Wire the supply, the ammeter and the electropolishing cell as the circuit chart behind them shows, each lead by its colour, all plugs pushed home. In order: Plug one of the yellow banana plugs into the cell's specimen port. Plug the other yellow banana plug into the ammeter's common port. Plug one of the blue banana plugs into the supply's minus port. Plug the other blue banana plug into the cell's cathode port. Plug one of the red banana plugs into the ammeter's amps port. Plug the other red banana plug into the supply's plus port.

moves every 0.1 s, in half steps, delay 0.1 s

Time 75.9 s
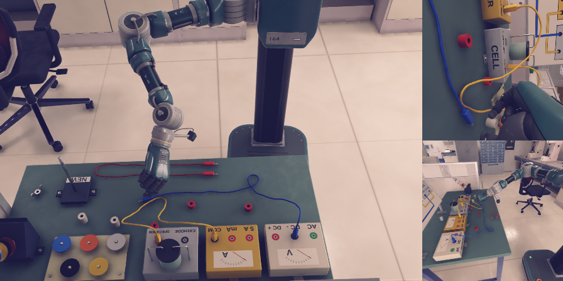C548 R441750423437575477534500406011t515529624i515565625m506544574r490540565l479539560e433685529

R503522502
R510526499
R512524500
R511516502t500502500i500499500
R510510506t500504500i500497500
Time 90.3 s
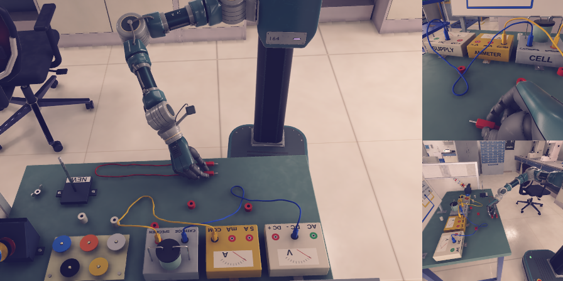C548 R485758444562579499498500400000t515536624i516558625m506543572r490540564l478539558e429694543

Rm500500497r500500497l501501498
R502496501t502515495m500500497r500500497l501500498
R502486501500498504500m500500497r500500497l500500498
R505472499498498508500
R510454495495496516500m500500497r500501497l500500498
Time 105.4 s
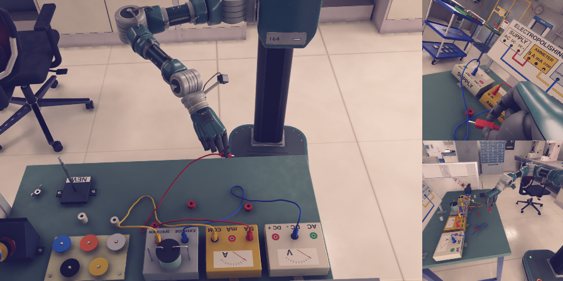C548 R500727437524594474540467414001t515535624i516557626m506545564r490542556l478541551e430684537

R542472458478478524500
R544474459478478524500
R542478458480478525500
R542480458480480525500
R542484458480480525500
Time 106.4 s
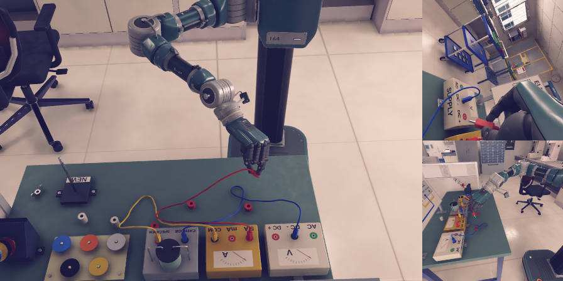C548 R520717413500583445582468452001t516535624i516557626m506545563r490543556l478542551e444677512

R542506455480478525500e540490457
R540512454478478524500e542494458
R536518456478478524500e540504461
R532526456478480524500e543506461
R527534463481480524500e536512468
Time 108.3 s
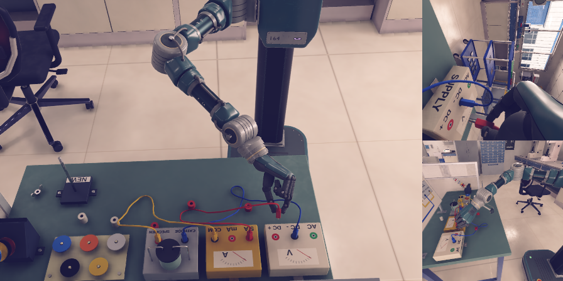C548 R534730392495562421599493487001t516535624i516557626m506545563r490543556l478542551e462680494

Rt500514496
hold
R503502502
R501508498499498502500
R501518494498496503500
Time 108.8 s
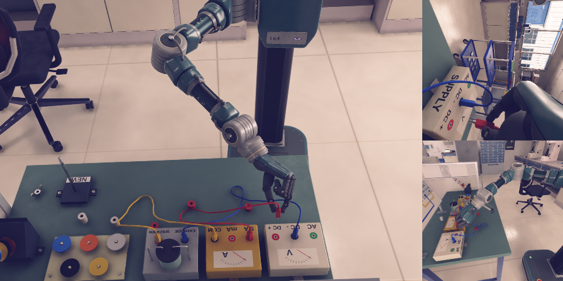C548 R533730392495562421599493487001t516535624i516557626m506545563r490543556l478542551e462680494

R499530486498496508500
R500540481498494508500
R499538478498496508500
R499528483
R500512488498498503500
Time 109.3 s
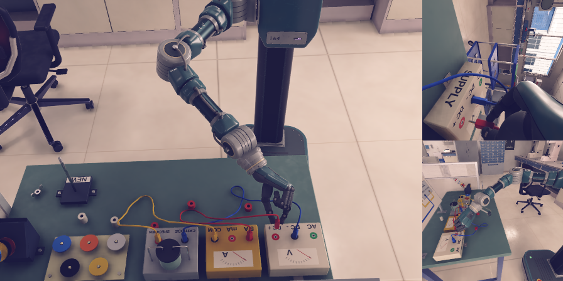C548 R533737388495560420600497491001t516535624i516557626m506545563r490543556l478542551e465687492

R501506494
hold
hold
hold
R503498502
R503500502
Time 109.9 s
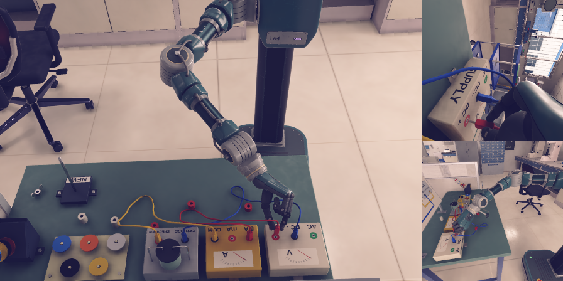C548 R533739385495559420600499492001t515535624i516557626m506545563r490543556l478542551e467690491

R503504502
R502508504t502515495i502485494
R502510504
R502510504
hold
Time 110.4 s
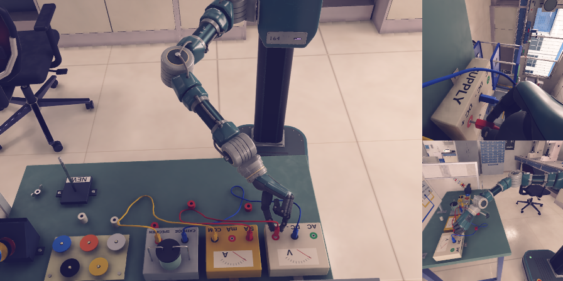C548 R533741385495559420600499492001t515535624i516557625m506545563r490543556l478542551e467691491

hold
hold
R500508500512500500500t504524490i505476489m500500501r500500501
R497512498522500499500t506536481i508465479
R494516499527500498500t506537480i508464478
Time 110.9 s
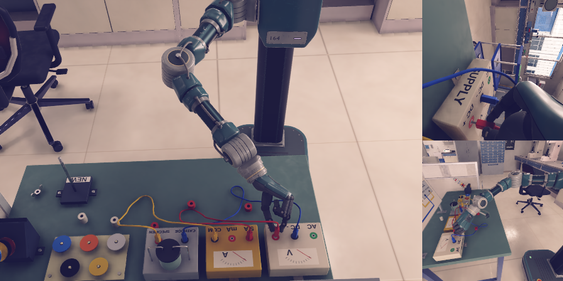C548 R533742385495563422600499492000t515536624i516557625m506545563r490543556l478542551e468692490

R491520499529502499500i508463477r500500499
R493518500529502499500m500500499
R492522502529500499500
R490528501529500499500
R491530499528500501500
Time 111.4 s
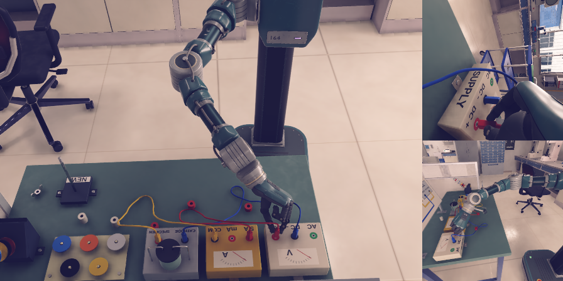C548 R532743385497579438600498492000t512538623i516558626m506545563r490543556l478542551e474694487

R494524499520500503500t511533483i509460476r500501500
hold
hold
R493522503503502502500
hold
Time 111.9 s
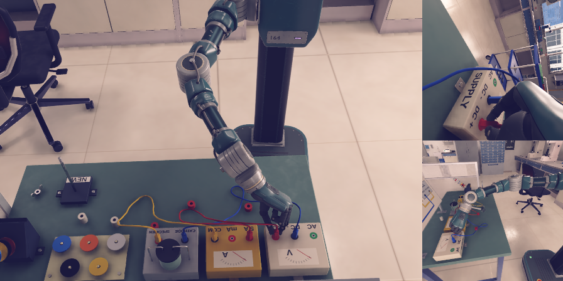C548 R532745385498584446600498492000t511538623i516558626m507545563r490543556l478542551e479694485

hold
R496514502t509535481
R499506502t506527487i506469484
R499502502t502510497i502489496
R499500502t500499500i500501500
Rt500499500
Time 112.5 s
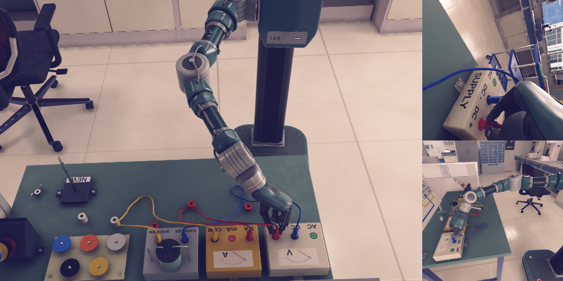C548 R532744385497585447600498492000t511538623i516558626m507545563r490543556l478542551e479694485

R501500503t500498500i499501500
R500496507t501498500i500501500
R502492513t501494500i499504499m500500502r500499501l500499501e489490503
R503482523t502493501i499505499r500500503l500500503e480480506
R504472533t503494501i500504499m500499507r500499504l501498505
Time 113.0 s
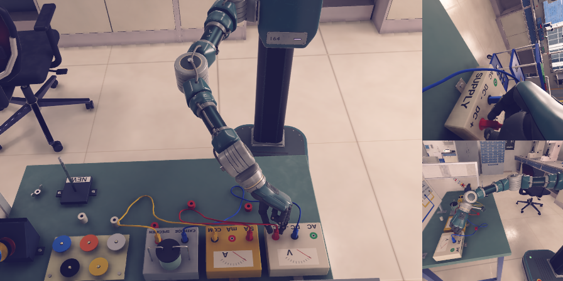C548 R531744386496585447600499491005t512534623i515563626m507545563r490543556l478542551e477693485

R499456539i500501500m500497506r500497505l501499503
R493452542t502496500i500502500m500499507r500498505l501498504
R478436540t501491500i500507500m500500505r500499504l501499504
R461432537t501491500i500508500r500500503l501499503
R445428529r500500502l500500502e454468533
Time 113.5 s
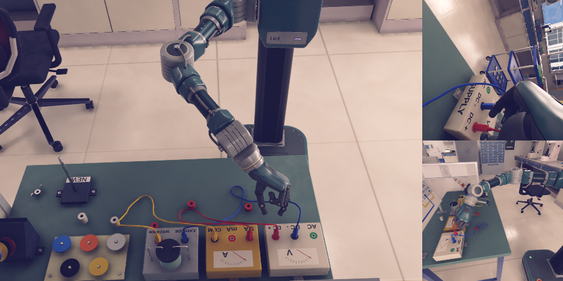C548 R529733395496585447600499492015t515526624i515569625m507543572r490540564l479539558e467684491

R433430525i500502500m500500501e459468533
R428432522r500500501e461474533
R426432521e465480530
R427430519e470478531
R429434517
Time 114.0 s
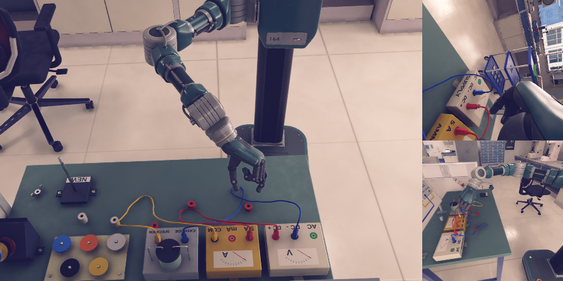C548 R512716401496585447600499492025t515519624i515574625m507543574r490540566l478539560e455677499

R434436516
R444444515
R462460509
R478474505
R493486503
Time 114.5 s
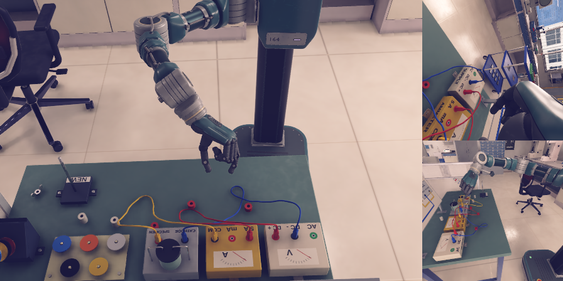C548 R496701404497585447600499492025t515519624i515574625m507543574r490540566l478539560e450673505

hold
hold
hold
hold
hold
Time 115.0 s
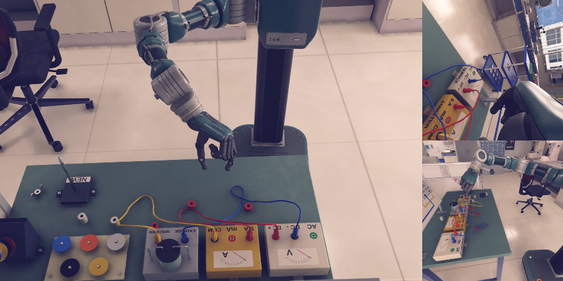C548 R495700404496585447600499492025t515519624i515574625m507543574r490540566l478539560e450672505

R502500501
hold
hold
hold
hold
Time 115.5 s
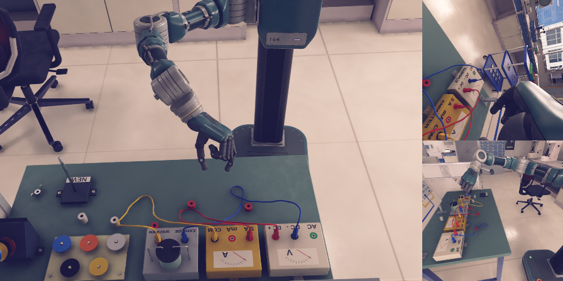C548 R495700404496585447600499492025t515519624i515574625m507543574r490540566l478539560e450672505

done
